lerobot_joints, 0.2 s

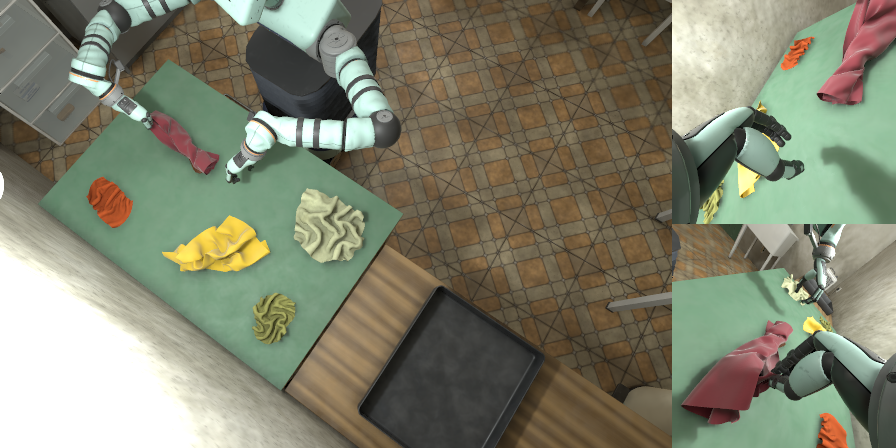R joints 97 58 -40 85 139 -100 -7, 626 -119 89, 0 5 -100, 4 100 5, 0, tips 13 28 103, 18 37 104, 4 34 103. L joints 122 87 -78 120 104 -73 64, 591 192 89, 0 0 -100, -93 37 0, 32, tips 13 -17 104, 18 -61 105, 4 -61 105. Torso joints 39. Base. Camera 797 667 1245, -20 -15 -97, -57 82 -1
{"right_j1.pos": 97.4, "right_j2.pos": 58.1, "right_j3.pos": -40.2, "right_j4.pos": 85.0, "right_j5.pos": 139.1, "right_j6.pos": -100.0, "right_j7.pos": -7.3, "right_grip.pos": 0, "right_thumb_x.pos": 13.1, "right_thumb_y.pos": 28.3, "right_thumb_z.pos": 103.2, "right_index_x.pos": 17.7, "right_index_y.pos": 37.2, "right_index_z.pos": 103.8, "right_middle_x.pos": 3.8, "right_middle_y.pos": 34.3, "right_middle_z.pos": 103.3, "left_j1.pos": 121.7, "left_j2.pos": 87.5, "left_j3.pos": -78.5, "left_j4.pos": 119.7, "left_j5.pos": 103.9, "left_j6.pos": -72.8, "left_j7.pos": 64.2, "left_grip.pos": 39, "left_thumb_x.pos": 12.6, "left_thumb_y.pos": -17.0, "left_thumb_z.pos": 104.3, "left_index_x.pos": 17.9, "left_index_y.pos": -61.4, "left_index_z.pos": 105.3, "left_middle_x.pos": 3.8, "left_middle_y.pos": -61.0, "left_middle_z.pos": 105.1, "t1.pos": 38.9, "forward.pos": 0.0, "left.pos": 0.0, "turn_left.pos": 0.0}

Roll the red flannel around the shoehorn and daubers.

{"right_j1.pos": 97.3, "right_j2.pos": 60.3, "right_j3.pos": -39.3, "right_j4.pos": 88.5, "right_j5.pos": 140.7, "right_j6.pos": -99.5, "right_j7.pos": -5.4, "right_grip.pos": 0, "right_thumb_x.pos": 17.1, "right_thumb_y.pos": 58.0, "right_thumb_z.pos": 88.1, "right_index_x.pos": 13.5, "right_index_y.pos": 17.4, "right_index_z.pos": 91.4, "right_middle_x.pos": 4.5, "right_middle_y.pos": 27.0, "right_middle_z.pos": 98.2, "left_j1.pos": 121.7, "left_j2.pos": 87.5, "left_j3.pos": -78.5, "left_j4.pos": 119.7, "left_j5.pos": 103.9, "left_j6.pos": -72.8, "left_j7.pos": 64.3, "left_grip.pos": 40, "left_thumb_x.pos": 12.7, "left_thumb_y.pos": -16.7, "left_thumb_z.pos": 104.2, "left_index_x.pos": 17.8, "left_index_y.pos": -60.8, "left_index_z.pos": 105.1, "left_middle_x.pos": 3.8, "left_middle_y.pos": -61.2, "left_middle_z.pos": 105.1, "t1.pos": 39.0, "forward.pos": 0.0, "left.pos": 0.0, "turn_left.pos": 0.0}
